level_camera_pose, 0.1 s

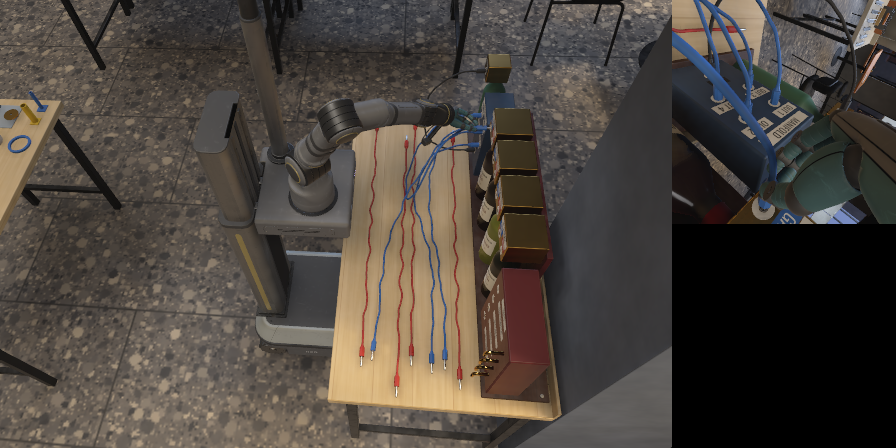R 342 1167 1044, 85 48 -21, 9 26 96, 7, tips 13 29 105, 18 49 105, 3 49 105. Base. Camera 1476, -5 85 52, 100 5 0
R586792511585548479509526596007t500500500i500500500m500500500 B500500500

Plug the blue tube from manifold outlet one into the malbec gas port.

R586792511585548479509526596000t500504500i500495500m500496500
